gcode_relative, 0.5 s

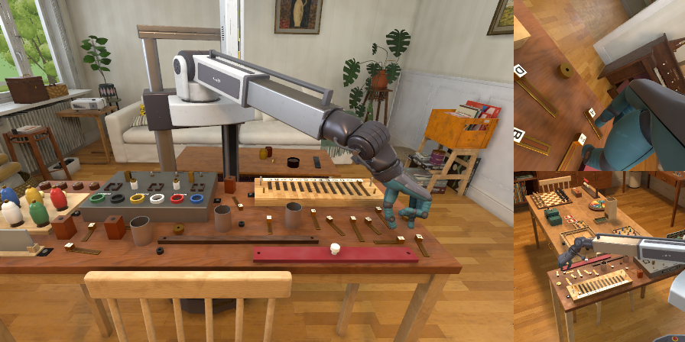R 819 360 52, 26 -9 -96, 30 95 -1, 12, tips 15 26 122, 15 69 123, 6 36 87, -9 32 79, -18 32 70. Base. Camera 1156 -145 426, -84 31 -44, 34 94 2

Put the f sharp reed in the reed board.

G91 G1 X4.1 Y0.9 Z-18.7 A0.5 B-0.1 C-0.4 S12.0
